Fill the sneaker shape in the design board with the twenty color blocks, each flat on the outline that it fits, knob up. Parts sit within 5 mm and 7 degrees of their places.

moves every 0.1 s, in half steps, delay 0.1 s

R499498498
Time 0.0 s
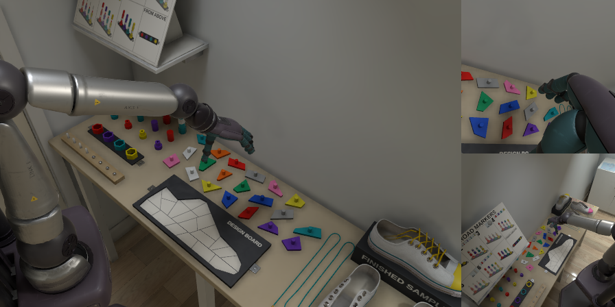C543 R496673438500600500591500542096t515488623i521606624m504606625r487607622l472604602e405585378

R499494498
R499480498e500482500
R498462496e500464500
R498446496e499450498
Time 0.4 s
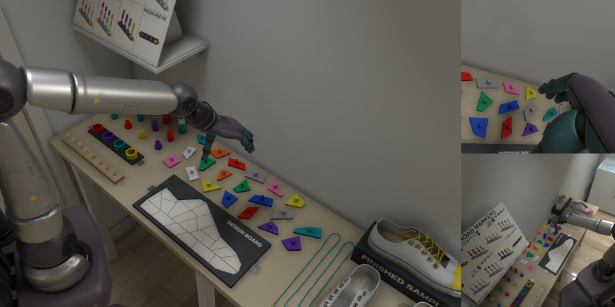C543 R496671438500600500591500542096t515488623i521606624m504606625r487607622l472604602e405584378

R498438496e499448494
R499440498e500450496
R501446497e499450498
R500452496e501452502
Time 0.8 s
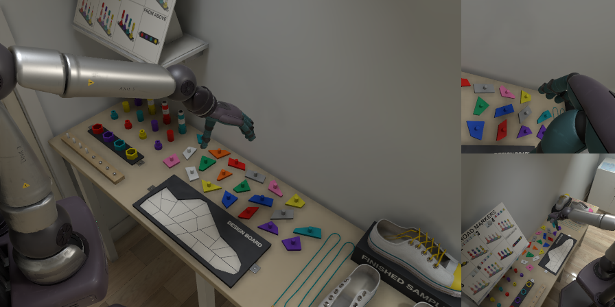C543 R496660438500600500591500542096t515488623i521606624m504606625r487607622l472604602e405575377

R500454496e501452502
R498464496e502452508
hold
hold
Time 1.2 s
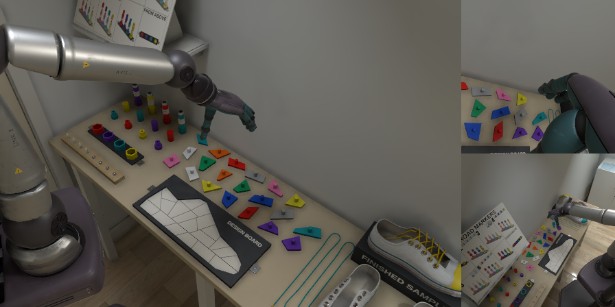C543 R496653437500600500591500542096t515488623i521606624m504606625r487607622l472604602e405566378

hold
hold
R499496498
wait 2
Ri499500500m500491500r500498500
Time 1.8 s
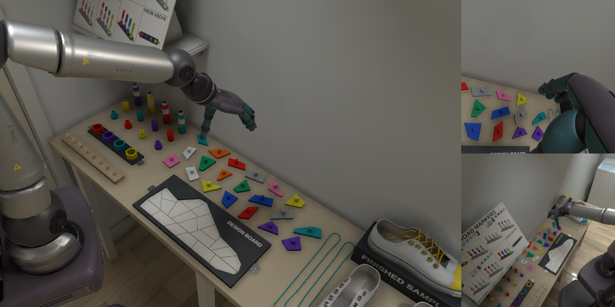C543 R496653438500600500591500542096t515488623i521606624m504606625r487607622l472604602e405565378

Ri497500500m500470494r500475500l501490505
Ri495500500m501447474r501445484l504460505
Ri495500500m502449453r502441459l507438483
Rm502470457r502462446l506448457
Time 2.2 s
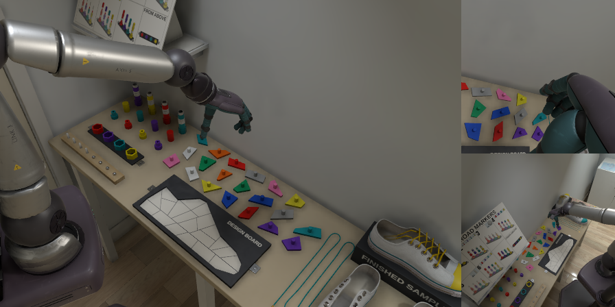C543 R496653438500600500591500542080t515488623i517605624m505562610r488564614l474577610e405565378

Rr501487462l503476456
Rr501499484l500498473
Rm500500498l500501491
Rr500500498l500501497
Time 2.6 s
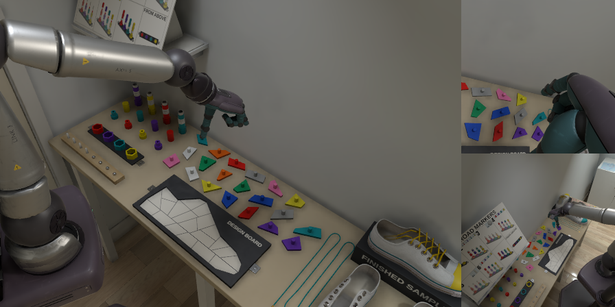C543 R496653438500600500591500542072t515488623i515605624m506543575r490540567l478539562e405565378

Rr500500499l501500499
hold
Rt500505502i500490502
R504498495t500512502i500483502
R510498493t500511501i500484501
R519498488t500512500i500489500
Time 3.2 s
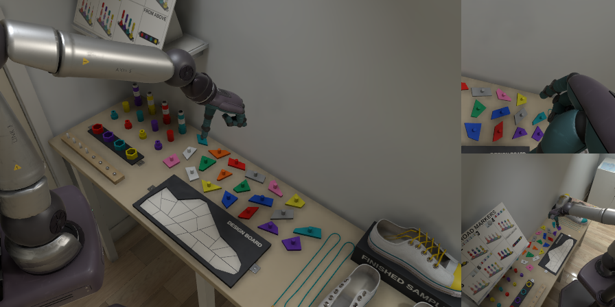C543 R496653437500600500591500542062t515493624i515596626m506544574r490540566l479539560e405565378

R527500482t500509500i500489500
R535500480t500511500i500488500
R538500478t500511500i500489500
R540502477t500510500i500488500
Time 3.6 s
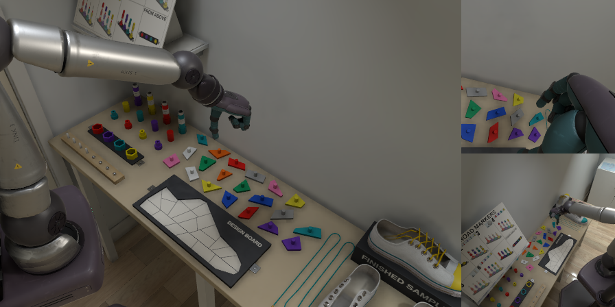C543 R500653436500600500591500542043t515505625i515582626m506544574r490540566l479539560e407565381

R539512475t500510500i500494500
R539538475t500509500i500494500
R540564477t500510500
R540588477t500501499i500494499r500500499l500500499
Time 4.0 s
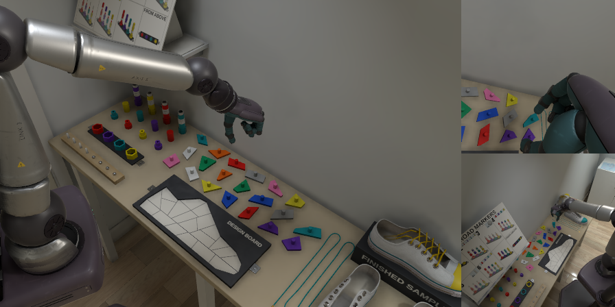C543 R508655432500600500591500542023t515519625i515570626m506544574r490540566l479539560e412566384

R540598477t500505499i501491498m500500497r500500497l500500497
R539604475t500502500i500498500m501500500r500501500l500500499
R539604475t500507499i500497499m500500499r500500499l500500499
R539604475t500502500i499505501m500500502r500500502l500500501
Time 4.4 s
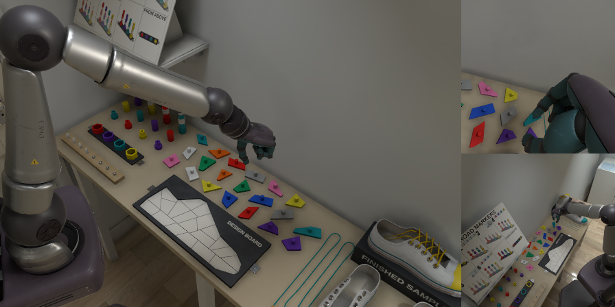C543 R516672428500600500591500542013t515525624i516562625m506544573r490540564l479539558e424570391

R539604475l500500501
R540604477
R538604478
R535602480
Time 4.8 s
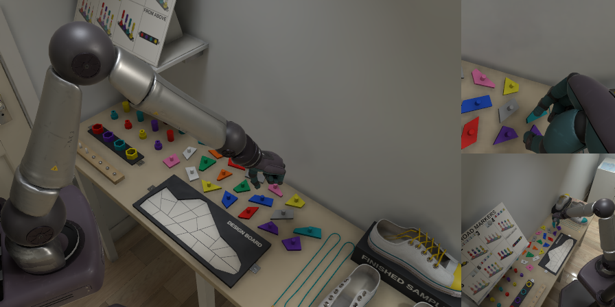C543 R523692424500600499591501542013t515527624i515567625m506544574r490540566l479539559e442576389

R529602483
R520602487502500499500
R512598492
R503580496
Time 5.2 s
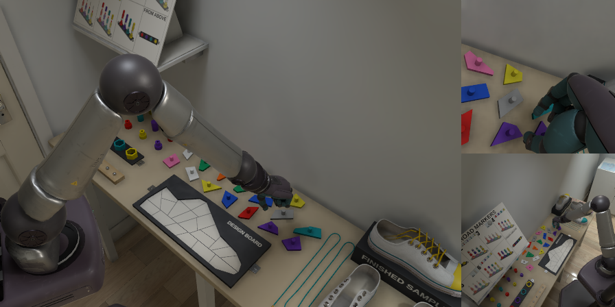C543 R529711421500600500591501542013t515527624i515567626m506544575r490540566l479539559e460587383

R499556498
R499530498
hold
hold
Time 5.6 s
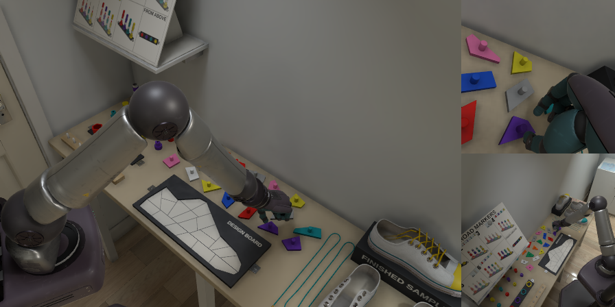C543 R530723421500600500591500542013t515527624i515567626m506544575r490540566l479539559e469596379

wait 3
R497498499
R496498497
hold
hold
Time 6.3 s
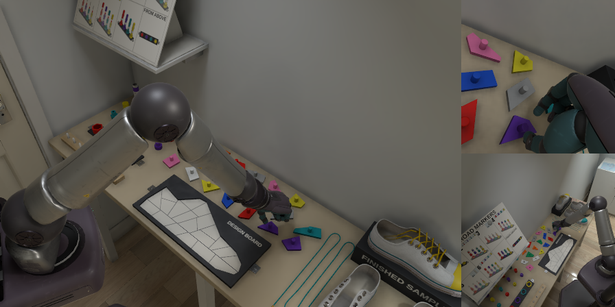C543 R530723421500600500591500542013t515527624i515567626m506544575r490540566l479539559e469596379

hold
R497508499
R497518499
R497528499
R497528499t500504500i500495500
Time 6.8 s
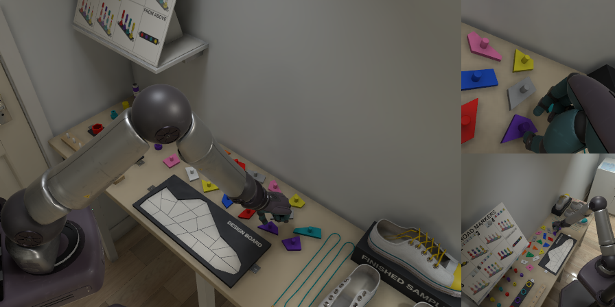C543 R529724421500600500591500542013t515527624i515567626m506544575r490540566l479539559e470597378

R497524499
R497516499t500504500i501494500
R499508498t500503500i501494500
Rt500503500i501494500
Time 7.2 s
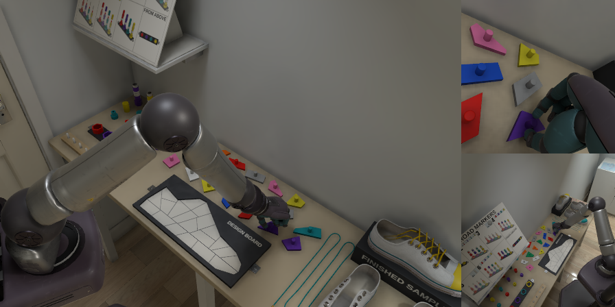C543 R529729421500600500591500542007t515531624i515562626m506544575r490540566l479539559e473600378

Rt499503500i500494500
R499496498t499503501i500494500
R499480498t500501500i500497499
R495460496t501506498i501493497m500500497r500500498l500500498
